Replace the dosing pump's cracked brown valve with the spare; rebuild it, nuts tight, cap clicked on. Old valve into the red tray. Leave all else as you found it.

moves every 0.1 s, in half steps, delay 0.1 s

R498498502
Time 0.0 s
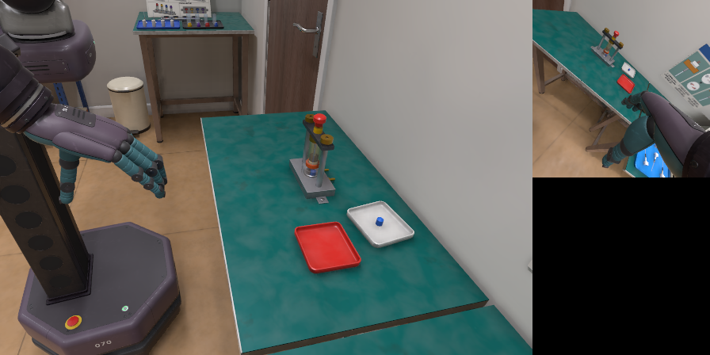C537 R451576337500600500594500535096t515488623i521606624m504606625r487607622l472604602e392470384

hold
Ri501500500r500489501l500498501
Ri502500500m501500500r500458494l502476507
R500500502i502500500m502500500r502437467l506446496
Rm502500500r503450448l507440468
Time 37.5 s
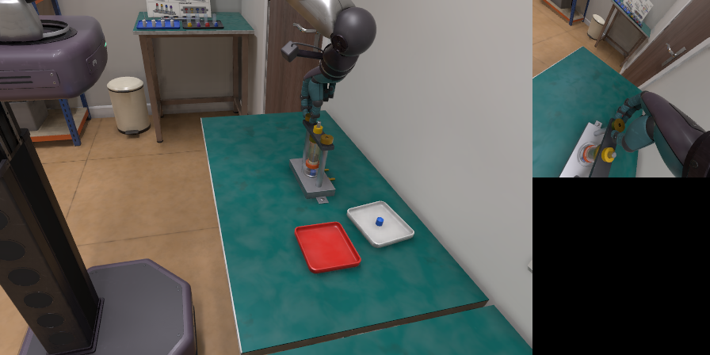C537 R530586424501600500462500592019t516529624i524563625m506563625r491541558l479540552e476497438

R498500498500346502500r499501499l500501499
R498500498500346500500e505546508
R498500498500346500500
R498498500498346500500m499492497r500501499l500501500
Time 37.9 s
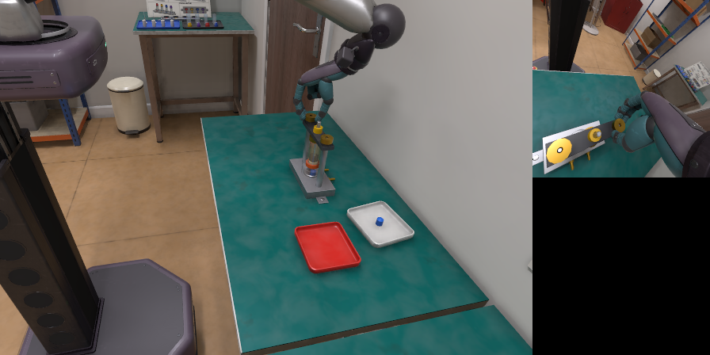C537 R530586424501600501406500534019t515529624i524563624m506563625r490542557l478541551e477504439

R498498500498346500500
R498500500498346500500
R498500500498346500500e417504607
R498498500498346500500
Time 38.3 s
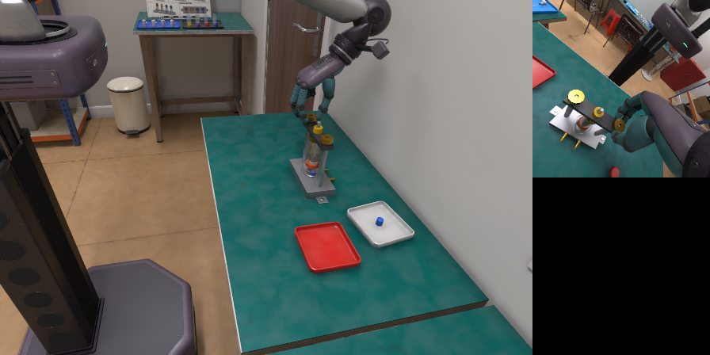C537 R530586424501600501411501455019t515529624i524563624m505562625r490543556l478542551e468506452

R498498500496344500500e383492613
R498500500496344498500e374490606
R498498500496344498500e371490594
R498498500498344498500
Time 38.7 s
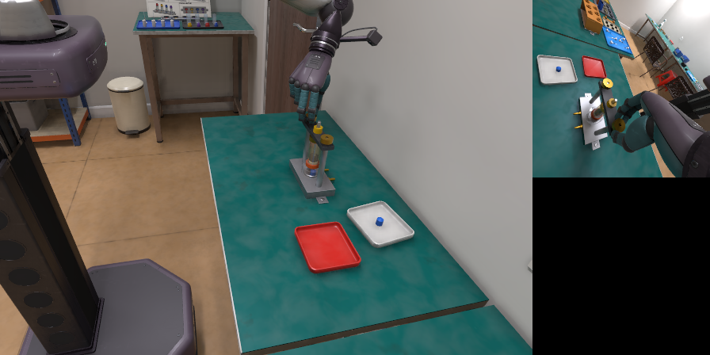C537 R530586424500600502473501404019t516529624i524563624m505562625r490543556l478542551e450504468

R498498500498344498500
R498498498498346496500
R498500498498352496500
R496500496498364496500t499512497i499495499m501494498
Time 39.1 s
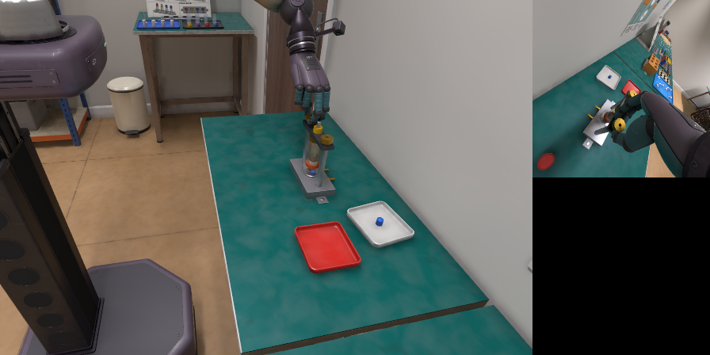C537 R530586424498600502553502415019t516529624i524563624m505563625r490543556l478542551e440489470

R496496498497400494500t500505499i500498500m500498499
Rt500499500i500501500m500501500
Rt499498500i500503500m499503500
R498496500500490498500t499496500i500504500m500505500
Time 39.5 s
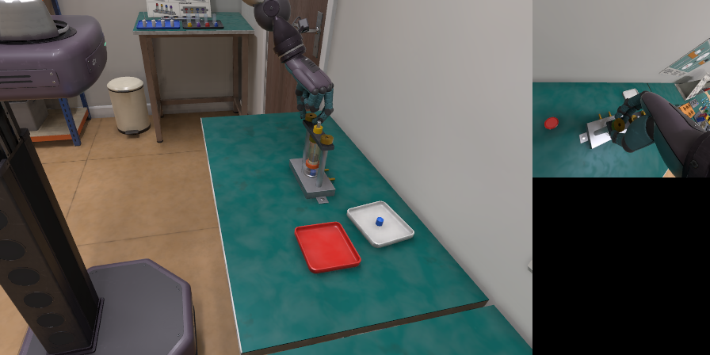C537 R530586424499600500588501452022t517527624i524565625m506563625r490543556l478542551e447471457

Ri500503500m500504500
Rt500498500
Rt499499500i500501500m500503500r500499502l500498504
Ri500501500r500498506l500499503
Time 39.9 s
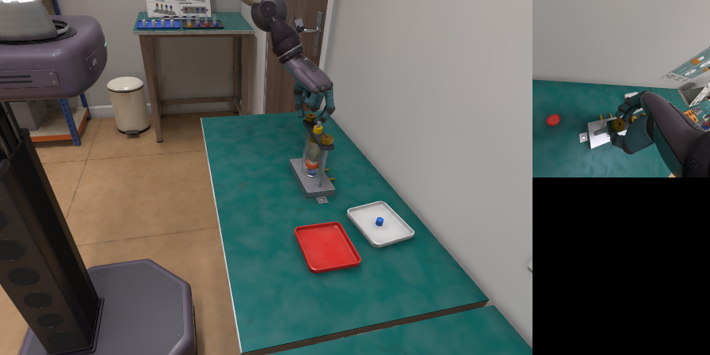C537 R530586424499600500589500454029t516524624i524568625m505568625r490543556l478542551e447471456

R500490500i500502500m501502500r500500505l501498505
R498482498502504498500r500499503l500500503
R498482496502536500500r500500502l500500503
R498488496500576500500r500500502l500500502
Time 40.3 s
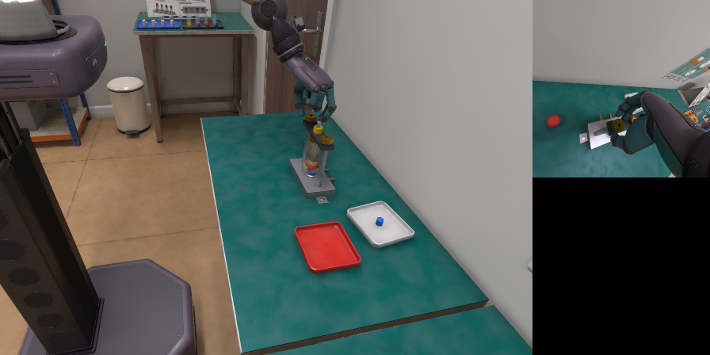C537 R530585424500600500588500453031t515524624i524570625m506570625r490541562l478540556e445471458

R500492502500612500500r500500502e438676621
R501492506498634498500r500500502l501500501
R500492504498648498500r500500502l501500501
R498496498498654500500r500500502
